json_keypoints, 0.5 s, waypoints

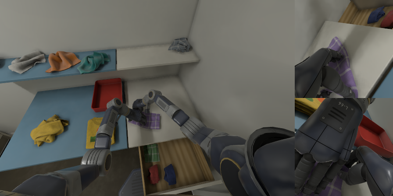R 558 -24 775, -3 2 -100, 37 93 1, 2, tips 16 38 124, 21 55 125, 4 56 125, -12 50 122, -28 52 110. L 476 -3 773, 12 -6 -99, 38 93 -1, 96, tips 11 8 124, 21 -106 124, 4 -106 125, -12 -107 122, -28 -104 102. Base. Head -10 52. Camera 112 -18 1520, 60 -10 -79, -17 -98 0
{"right": {"points": [561.3, -26.2, 895.3, 553.4, -33.9, 775.3, 561.6, -13.6, 775.5], "thumb": [15.6, 38.3, 123.6], "index": [20.8, 54.9, 125.1], "middle": [3.9, 55.5, 124.7], "ring": [-12.2, 50.4, 122.0], "little": [-27.9, 52.3, 109.6]}, "left": {"points": [461.7, 4.4, 892.2, 498.3, 51.0, 772.9, 454.4, -56.3, 773.8], "thumb": [10.6, 8.3, 123.8], "index": [20.8, -105.9, 124.1], "middle": [3.9, -106.3, 125.5], "ring": [-12.2, -107.0, 121.8], "little": [-27.6, -104.0, 102.4]}, "base": [0.0, 0.0, 0.000], "head": [-0.174, 0.906]}

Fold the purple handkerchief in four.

{"right": {"points": [571.4, -6.5, 898.2, 554.3, -33.5, 782.0, 562.7, -12.7, 778.1], "thumb": [15.5, 36.2, 124.0], "index": [20.6, 53.8, 124.7], "middle": [3.9, 54.6, 124.7], "little": [-27.8, 52.3, 109.7]}, "left": {"points": [461.7, 4.6, 890.9, 498.0, 51.0, 771.4, 454.2, -56.1, 772.5], "thumb": [11.4, 8.2, 124.3], "index": [20.8, -105.9, 124.4], "middle": [3.9, -105.6, 125.6], "little": [-27.5, -103.8, 102.4]}, "base": [0.0, 0.1, 0.000]}
